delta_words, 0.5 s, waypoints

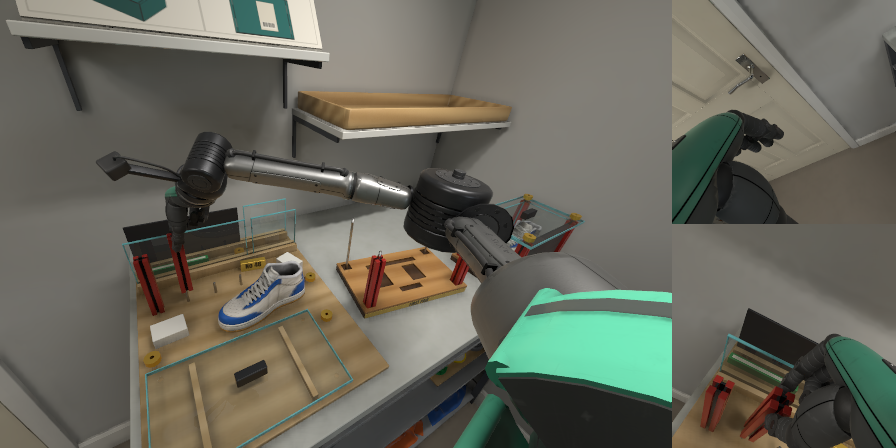R -271 322 428, -22 97 -9, -52 -4 85, 6, tips 15 30 124, 16 60 125, 7 44 69, -10 40 61, -21 40 55. L -469 121 7, 0 100 0, 66 0 -75, 96, tips 15 12 123, 21 -106 124, 4 -106 125, -13 -107 122, -28 -104 102. Base. Head -42 26. Camera 491, 5 52 85, 100 -9 0

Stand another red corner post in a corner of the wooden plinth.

R right 96 up 70 away 30 tipaway 0 close 6t504535484i507466482m500500495r500500496l500500497 L right 1 B500500500
